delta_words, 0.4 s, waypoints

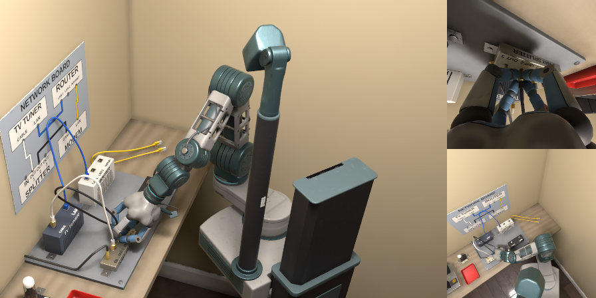R -209 1249 1204, -56 81 -13, -40 -41 -82, 13, tips 0 -17 156, 15 0 156, 0 15 157, -15 0 156. Base. Camera 1312, 4 61 79, 100 -7 0

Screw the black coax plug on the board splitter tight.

R near 3 cw 41 close 13t500514493i479500487m500477487r519500488 B500500500
